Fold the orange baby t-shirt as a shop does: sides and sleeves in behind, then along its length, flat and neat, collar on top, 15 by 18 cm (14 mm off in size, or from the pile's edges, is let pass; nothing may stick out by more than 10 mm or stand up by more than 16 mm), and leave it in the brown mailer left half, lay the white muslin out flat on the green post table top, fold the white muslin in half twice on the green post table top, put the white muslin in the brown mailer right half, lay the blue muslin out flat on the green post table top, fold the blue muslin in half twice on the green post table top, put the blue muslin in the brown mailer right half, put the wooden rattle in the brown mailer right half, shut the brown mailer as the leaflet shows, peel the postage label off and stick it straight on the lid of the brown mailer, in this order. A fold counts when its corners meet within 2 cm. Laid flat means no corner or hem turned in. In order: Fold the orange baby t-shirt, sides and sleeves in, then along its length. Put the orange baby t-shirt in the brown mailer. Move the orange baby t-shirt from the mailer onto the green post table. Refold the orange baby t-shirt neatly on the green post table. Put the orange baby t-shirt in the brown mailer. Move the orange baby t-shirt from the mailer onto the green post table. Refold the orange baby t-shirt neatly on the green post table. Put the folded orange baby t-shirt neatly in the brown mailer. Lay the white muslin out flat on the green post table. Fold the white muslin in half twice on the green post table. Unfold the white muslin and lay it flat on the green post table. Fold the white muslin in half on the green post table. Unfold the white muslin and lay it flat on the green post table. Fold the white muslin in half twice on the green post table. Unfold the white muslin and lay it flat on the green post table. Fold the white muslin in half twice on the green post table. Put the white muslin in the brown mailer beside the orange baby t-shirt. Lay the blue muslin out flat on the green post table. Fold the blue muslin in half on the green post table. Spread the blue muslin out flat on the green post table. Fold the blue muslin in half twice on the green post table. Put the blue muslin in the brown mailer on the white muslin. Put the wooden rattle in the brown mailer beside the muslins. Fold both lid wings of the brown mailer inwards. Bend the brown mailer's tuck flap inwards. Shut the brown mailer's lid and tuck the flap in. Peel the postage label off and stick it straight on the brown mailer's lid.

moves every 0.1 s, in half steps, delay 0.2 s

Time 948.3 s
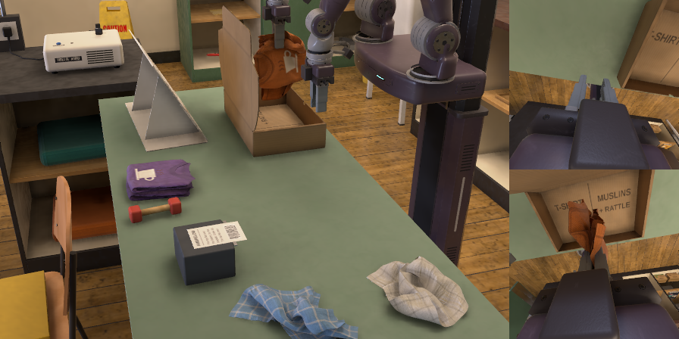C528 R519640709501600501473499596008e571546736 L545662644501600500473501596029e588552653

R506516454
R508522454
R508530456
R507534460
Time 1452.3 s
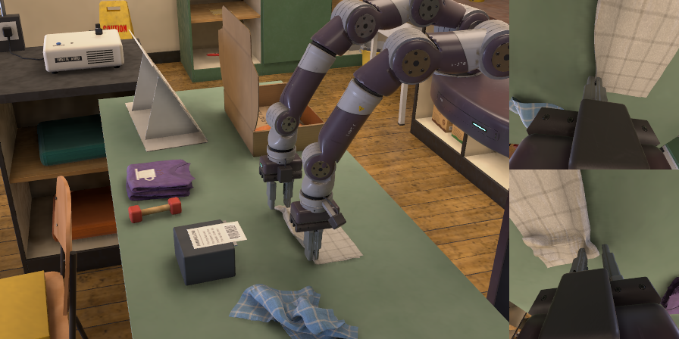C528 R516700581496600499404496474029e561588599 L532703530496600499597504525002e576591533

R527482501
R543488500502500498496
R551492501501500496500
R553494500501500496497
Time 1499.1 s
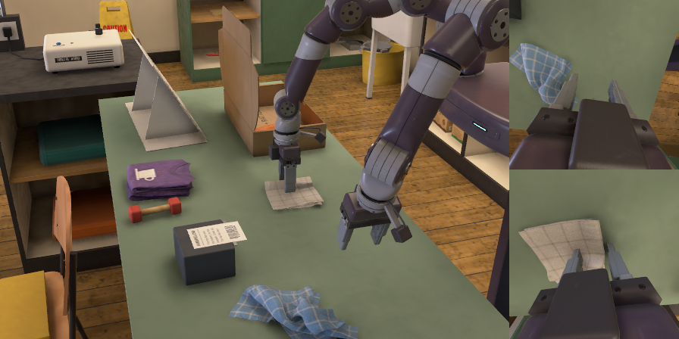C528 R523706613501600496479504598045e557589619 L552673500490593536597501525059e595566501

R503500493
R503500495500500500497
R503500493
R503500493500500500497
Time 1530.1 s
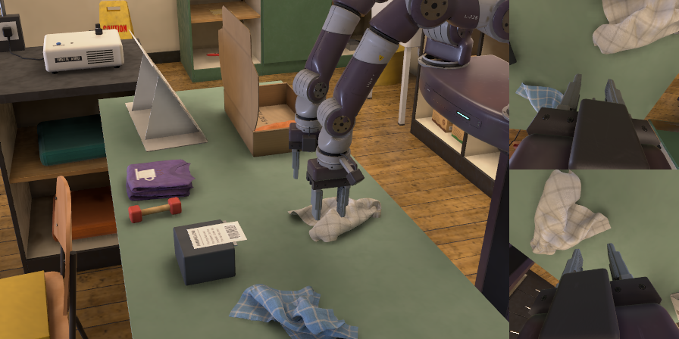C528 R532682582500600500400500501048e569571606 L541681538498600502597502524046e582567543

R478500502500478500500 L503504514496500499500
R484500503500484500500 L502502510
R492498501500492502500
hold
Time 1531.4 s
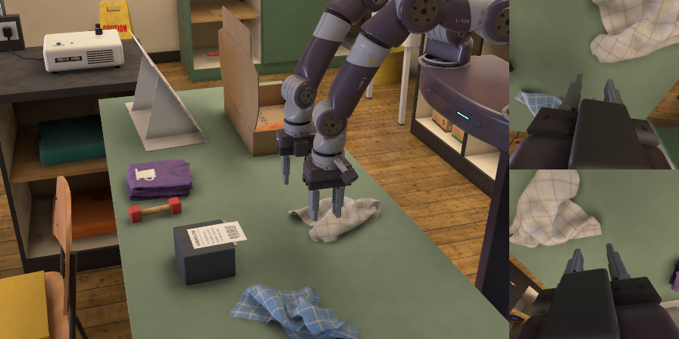C528 R528686582499600500401499483045e566576605 L539686543500600499597500524043e579573547

R513532492 L490530522
R511534494 L491532518500500500497
R507534497 L496534509500500500500
R504536499 L498536502
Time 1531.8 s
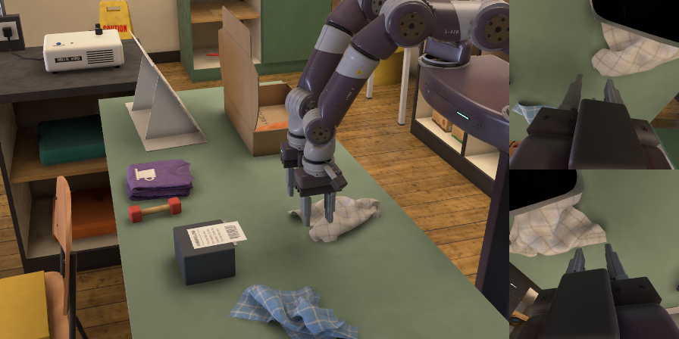C528 R530694579499600501401500484040e566582603 L536693548502600500597498524043e575581550

R502536500 L500536502
R502532502 L502532502
R500526502 L502526500
R500518502 L502520500
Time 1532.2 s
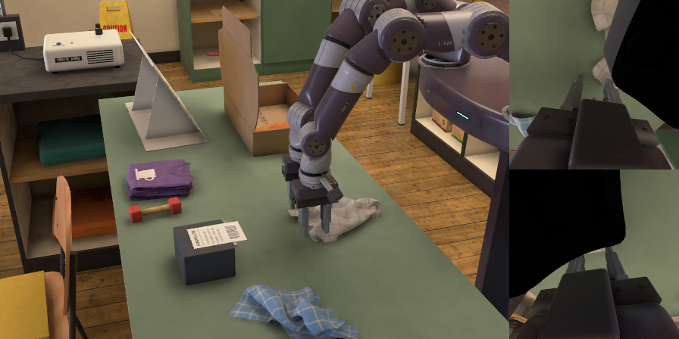C528 R530702579500600501401500484040e565589602 L535702549502600500597498524040e574588551

R502508500
hold
hold
R502498502
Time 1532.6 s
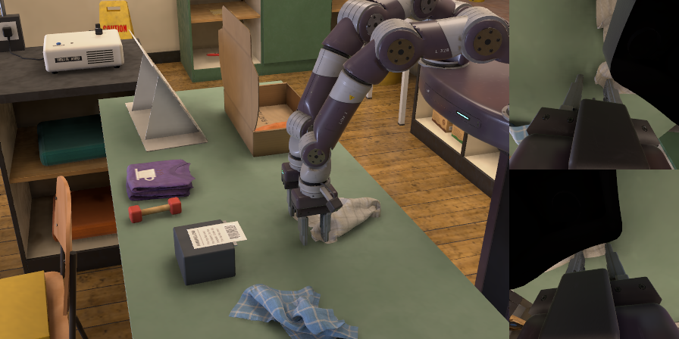C528 R530706579499600501401500484040e564592601 L535705549502600500597498524040e573591550

hold
L502500502
R502502502
L504502501
R504504501
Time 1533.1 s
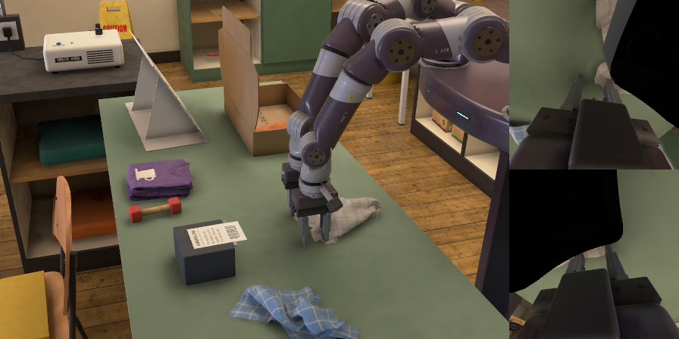C528 R530706579499600500401499484040e564592601 L535706549502600500597498524040e573591550

hold
hold
R502504502500500500496 L502502500500500500496
L504504501
R502504502500500502496 L506504501500500500496
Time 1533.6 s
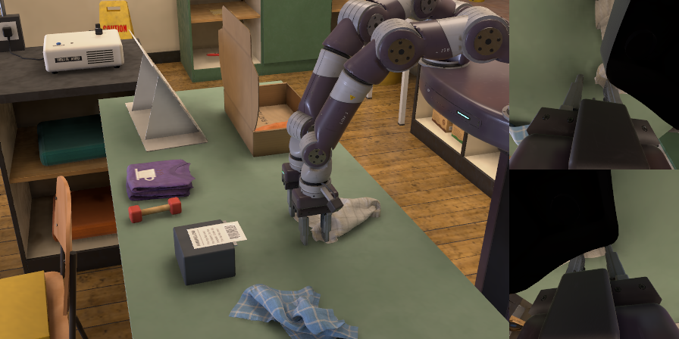C528 R530706579500600500401500484040e564592601 L535706549502600500597498524037e573591550

L506502501
R500504500500500500496 L506502501500500500496
L507502503
R502504502500502502495 L507504503500500500496
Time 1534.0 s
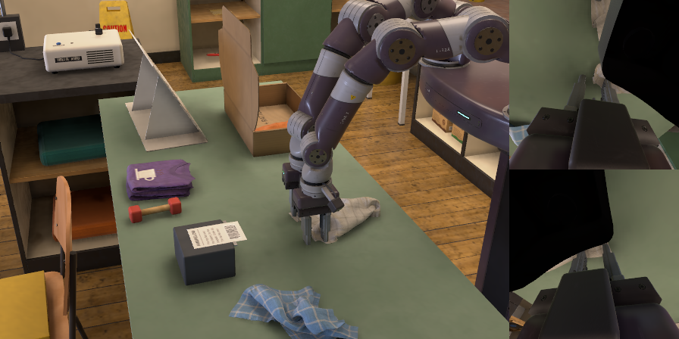C528 R531706579500600500401500484028e564592602 L536706549502600500597498524028e573591550

R502504502 L508504500
R502504502500500502496 L508504500500500500496
L509504502
R500504502500500500496 L509502502500500500496
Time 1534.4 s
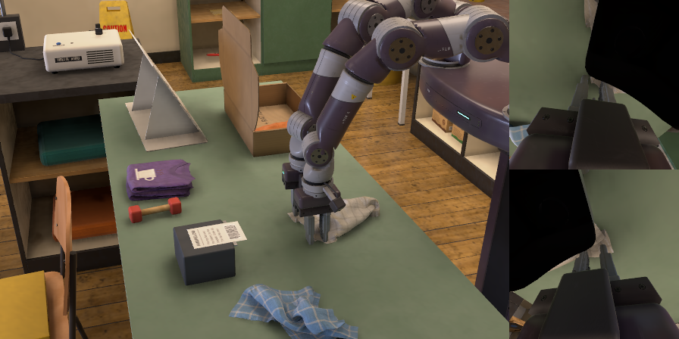C528 R530706579499600500401499485019e564592602 L537706550502600500597498524020e573590551

L509504502
R500504500500500502496 L506504501500500500496
L509504502
R502504502500500500497 L509504502500500498497
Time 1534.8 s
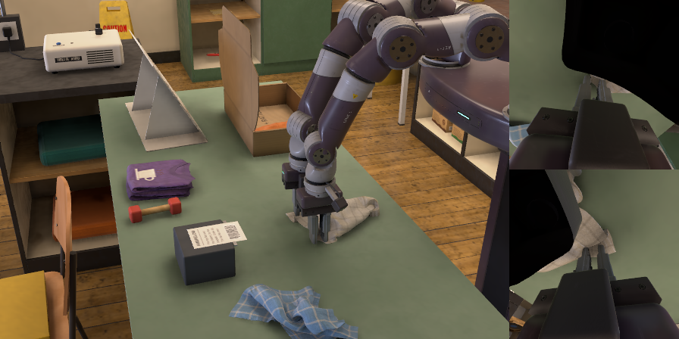C528 R530706579500600500401500485012e564592602 L538706550502600500597498524012e574590551

L509502502
R502502502502500502495 L509504502500500500495
R502504502 L509504502500500500495
R502504500500500500500 L511504502
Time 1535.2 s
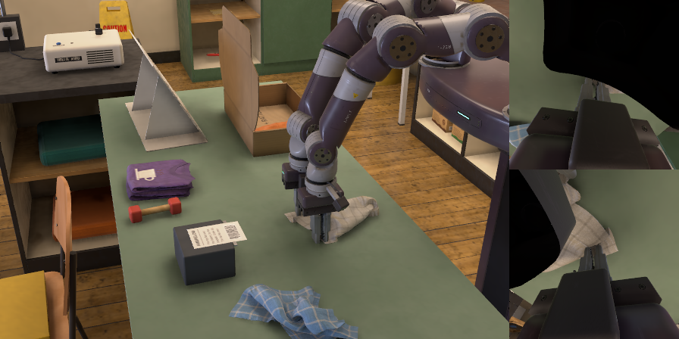C528 R530706579500600500401500485000e564592601 L538705550502600500597498524005e574589551

hold
hold
L504504499500500500490
hold
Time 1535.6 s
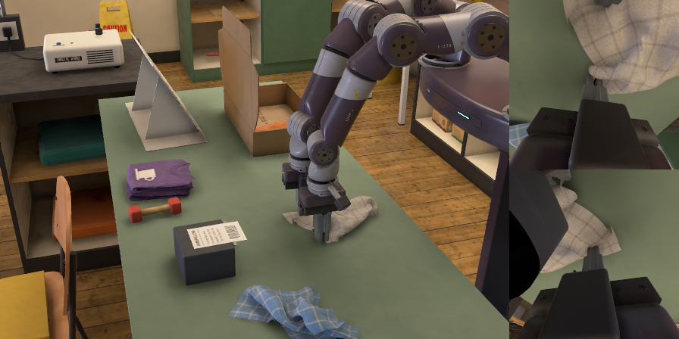C528 R530706579499600500401499485000e564592602 L539705550502600500597498524002e574589551

hold
R502498502500500500506
R500490502500500500509
R500480502
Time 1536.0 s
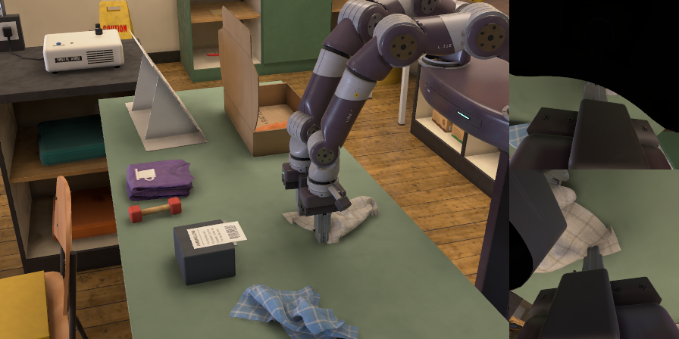C528 R530706579500600500401499485000e564592602 L539705550502600500597498524001e574589551

R501472504500504502520
R499470504500510500500
R495468505500514500515
R493470507500514500500
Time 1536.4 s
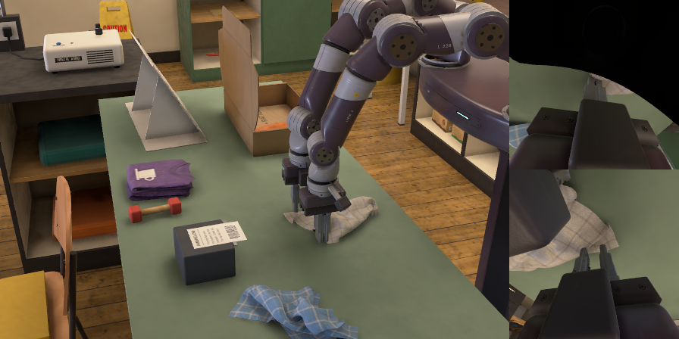C528 R530702580499600500401499487028e565587602 L539705550502600500597498524001e574589551

R495474507502514500509
R495478505500512500500
R499484504500508500500
R500490502
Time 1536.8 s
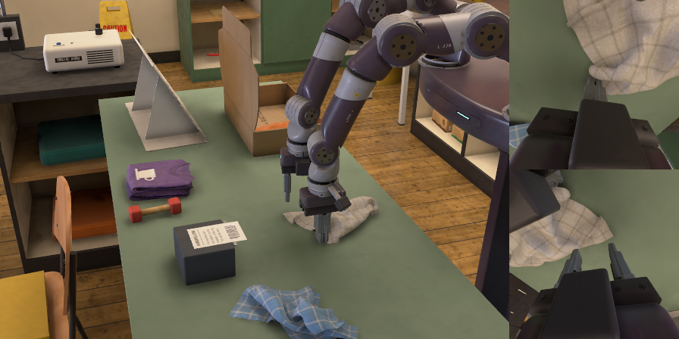C528 R529695581499600500400499498052e565583604 L539705550502600500597498524001e574589551

hold
hold
hold
R502500500502496498500 L504500499
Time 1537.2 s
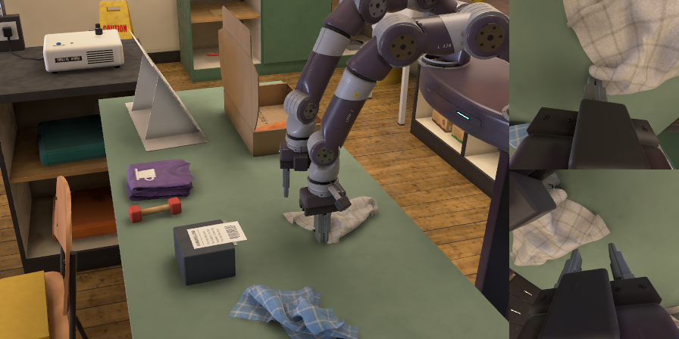C528 R528694581499600500400499500052e565582604 L539705550502600500597498524001e574589551

R504502497501490496500
R503502495501484494500 L504498497
R503504493502480491500 L503496495498500502500
R505504493502478489500 L501494496
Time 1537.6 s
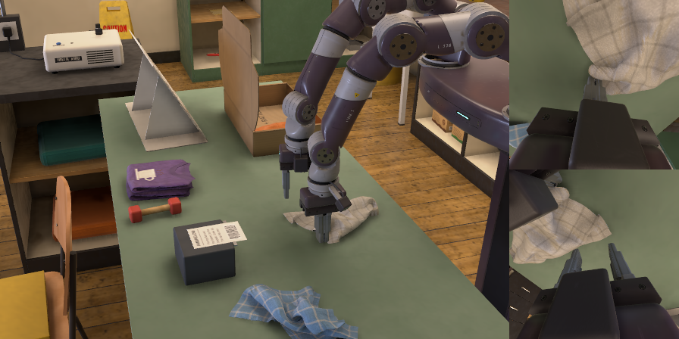C528 R529695581502600501400502493052e565583604 L540705550502600500597498524001e574588551

R507504493502476487500 L503494495
R505506493502474487500 L503494495500500502500
R505506493504474489500 L503494495
R505506495504474489500 L503492493498500502500
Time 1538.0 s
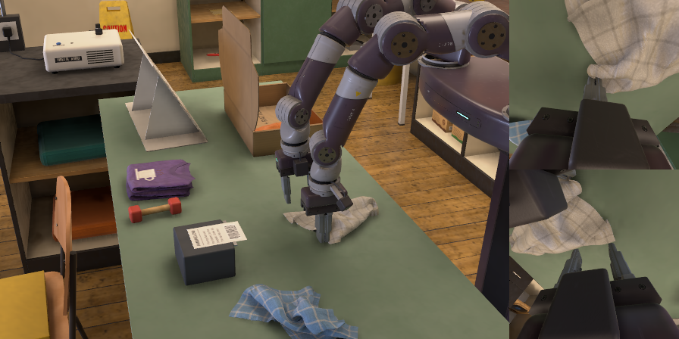C528 R529696579511599504404512475052e563588602 L540704549500600500597500524001e575587550

R503508495502476489500 L503492493
R504512499502480491500 L502492491
R504516501501484494500 L502492489500500502500
R502520502499492496500 L504492487
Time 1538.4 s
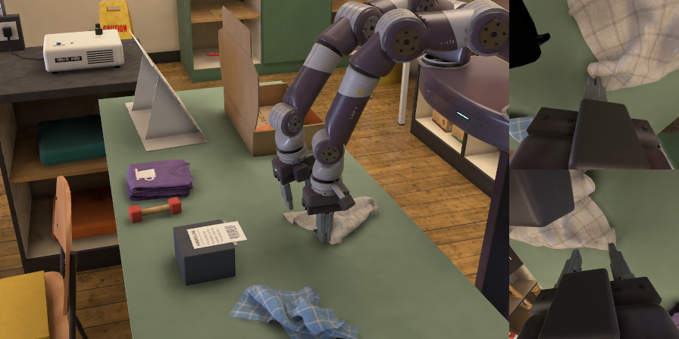C528 R530698578518598510411520458052e562595600 L540703547499600499597501524001e575585549

R502524502 L505492485
R502522502500500500500 L504492487
R502516500 L502494489
R502508500
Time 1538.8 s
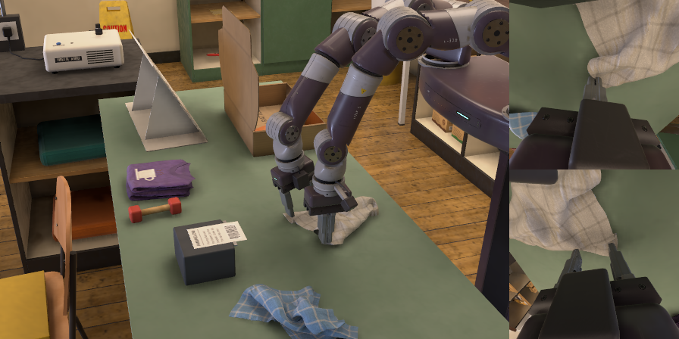C528 R530703578520597511414522455052e561600600 L541702544499600499597502524001e576584547

hold
hold
hold
R505502503
hold
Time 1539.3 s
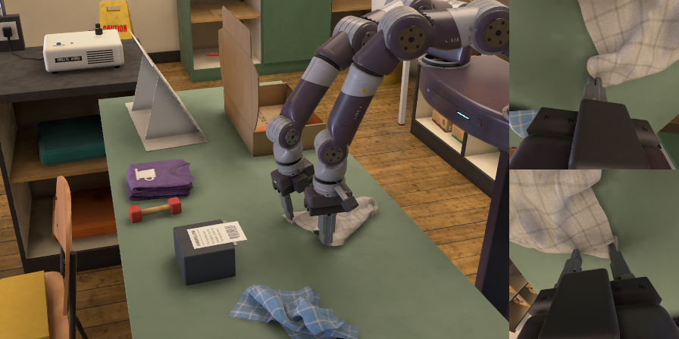C528 R530704578519598510413522455052e561601600 L541702543499600499597501524001e576584546

hold
R505502503
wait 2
L503496495
L504496489
L505498485
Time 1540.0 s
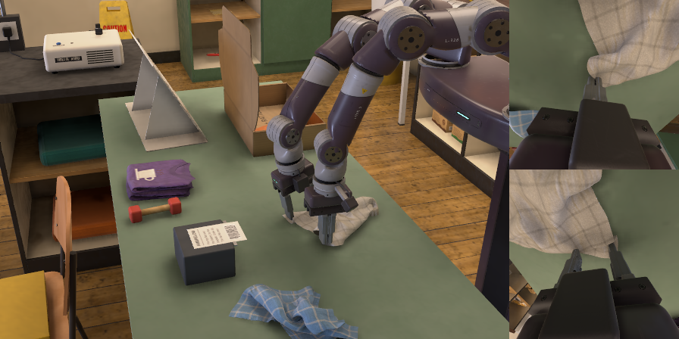C528 R530704578519598510413521455052e561601600 L541701543499600499597501524001e576584546

L506498480
L506496477
L507496474
L507496472
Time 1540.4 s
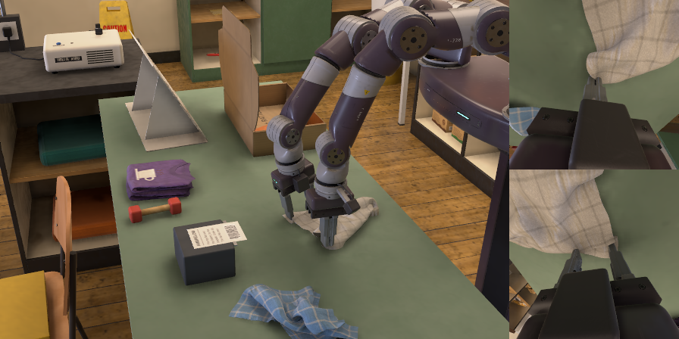C528 R530704578519598510413521455052e561601600 L542701539499600499597501524001e576583543

L507496472
L507496472
L507496474
L506496477
